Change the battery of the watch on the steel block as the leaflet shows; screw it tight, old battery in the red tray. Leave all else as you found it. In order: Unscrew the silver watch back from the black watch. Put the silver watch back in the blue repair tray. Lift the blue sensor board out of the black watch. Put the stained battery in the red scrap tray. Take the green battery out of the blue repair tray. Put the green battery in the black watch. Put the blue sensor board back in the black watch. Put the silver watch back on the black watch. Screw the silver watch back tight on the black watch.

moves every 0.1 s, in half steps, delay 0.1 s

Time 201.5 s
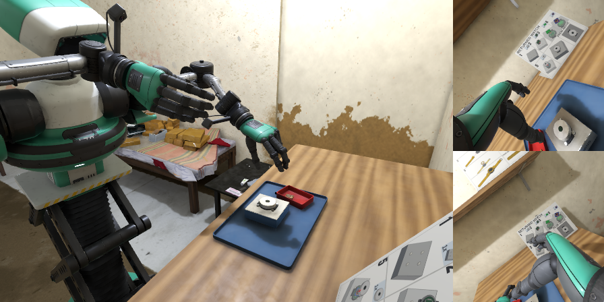C523 R489524386588535533533507406096t515488623i521606624m504606625r487607622l472604602e387514327 L529584420533593482446534577088t515505625i524401626m507401625r490459566l478461559e478535529

hold
hold
hold
hold
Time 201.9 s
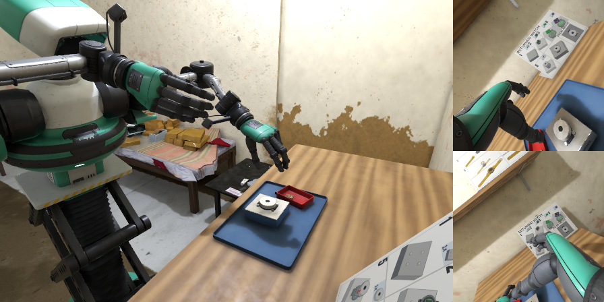C523 R489524386588535533533507406096t515488623i521606624m504606625r487607622l472604602e387514327 L529584420533593482446534577088t515505625i524401626m507401625r490459566l478461559e478535529

done
